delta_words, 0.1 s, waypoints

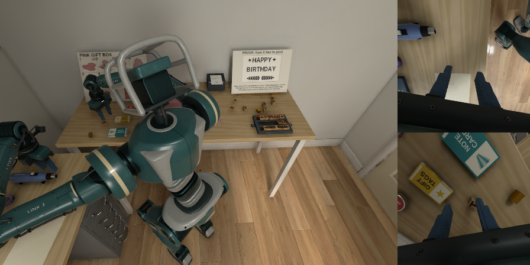R -521 729 828, 0 100 -1, -43 -1 -90, 42. L -601 659 438, 0 100 -1, 97 0 -22, 42. Base. Camera 801, -1 72 69, 100 1 0

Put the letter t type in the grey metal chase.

R left 18 down 7 near 2 cw 25 L right 0 cw 1 B500500500
